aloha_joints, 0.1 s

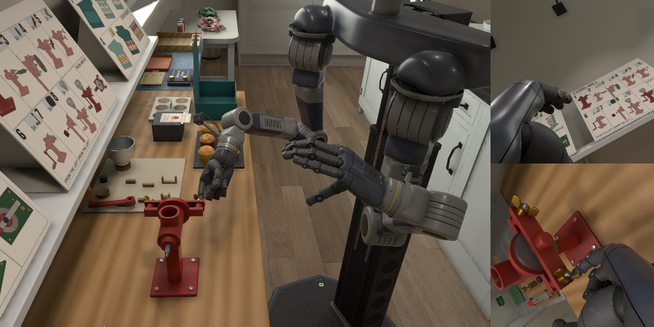R joints -41 -7 33 117 42 -66 103, 438 -22 185, 34 94 0, 45 -17 -87, 35, tips 15 16 124, 16 90 125, 7 43 74, -10 40 66, -21 39 60. L joints 31 1 34 130 108 -90 -44, 345 233 381, 71 -58 -40, -34 21 -92, 96, tips 15 12 123, 21 -106 124, 4 -106 125, -13 -107 122, -28 -104 102. Torso joints 608. Base. Camera 669 742 781, -33 -78 -54, -93 37 2
[0.535, 0.016, 0.598, 2.270, 1.885, -1.579, -0.775, 1.00, 0.015, 0.012, 0.123, 0.021, -0.106, 0.124, 0.004, -0.106, 0.125, -0.013, -0.107, 0.122, -0.028, -0.104, 0.102, -0.712, -0.126, 0.584, 2.048, 0.726, -1.150, 1.801, 0.37, 0.015, 0.016, 0.124, 0.016, 0.090, 0.125, 0.007, 0.043, 0.074, -0.010, 0.040, 0.066, -0.021, 0.039, 0.060, 0.608, 0.000, 0.000, 0.000]

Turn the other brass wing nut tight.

[0.540, 0.013, 0.603, 2.273, 1.894, -1.584, -0.775, 1.00, 0.015, 0.012, 0.123, 0.021, -0.106, 0.124, 0.004, -0.106, 0.125, -0.013, -0.107, 0.122, -0.028, -0.104, 0.102, -0.707, -0.143, 0.562, 2.084, 0.724, -1.161, 1.830, 0.23, 0.015, 0.015, 0.124, 0.014, 0.072, 0.124, 0.006, 0.043, 0.074, -0.010, 0.040, 0.065, -0.021, 0.039, 0.059, 0.608, 0.000, 0.000, 0.000]
